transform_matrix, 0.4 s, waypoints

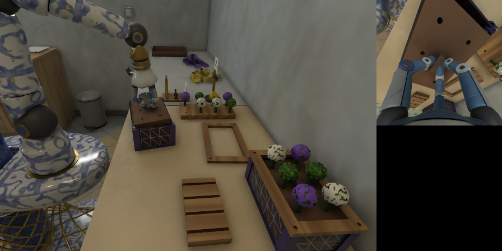R 400 127 919, 11 6 -99, 96 24 12, 4, tips 0 -17 146, 3 5 145, -6 5 144. Base. Camera 469 -571 1269, 10 84 -54, 99 -9 4
matrix: -0.242 0.964 0.107 0.400 0.970 0.236 0.064 0.127 0.037 0.119 -0.992 0.919; gripper: 0.004; thumb: 0.000 -0.017 0.146; index: 0.003 0.005 0.145; middle: -0.006 0.005 0.144
base: 0.000 0.000 0.000

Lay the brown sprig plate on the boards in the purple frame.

matrix: -0.240 0.967 0.082 0.402 0.970 0.237 0.045 0.129 0.024 0.091 -0.996 0.909; gripper: 0.029; thumb: 0.000 0.011 0.128; index: -0.026 -0.015 0.115; middle: 0.023 -0.013 0.118
base: 0.000 0.000 -0.001
